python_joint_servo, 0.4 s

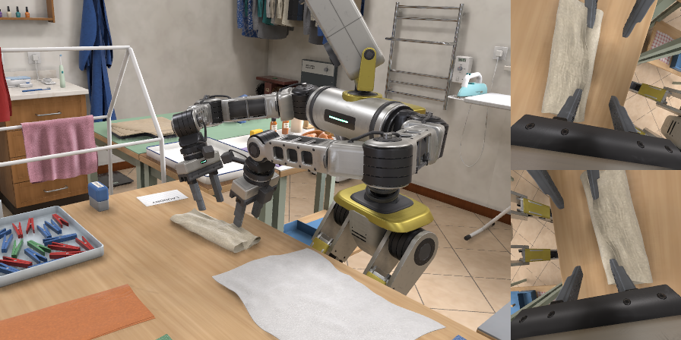R joints 78 40 -77 98 -80 89 -46, 423 -111 68, -19 28 -94, 96 25 -12, 50. L joints 94 31 -98 110 -83 64 3, 386 12 69, -2 -34 -94, -96 -25 12, 50. Torso joints 329. Base. Camera 941 926 549, -50 -80 -32, -85 52 4
right.servo_j([1.353, 0.694, -1.337, 1.704, -1.402, 1.547, -0.806])
right.gripper.move(0.050)
left.servo_j([1.641, 0.546, -1.710, 1.923, -1.449, 1.118, 0.047])
left.gripper.move(0.050)
torso.move(0.329)
base.move(0.000, 0.000, 0.000)

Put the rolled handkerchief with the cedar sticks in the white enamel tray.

right.servo_j([1.453, 0.589, -1.355, 1.712, -1.477, 1.599, -0.695])
right.gripper.move(0.082)
left.servo_j([1.736, 0.735, -1.702, 2.086, -1.440, 1.163, 0.029])
left.gripper.move(0.041)
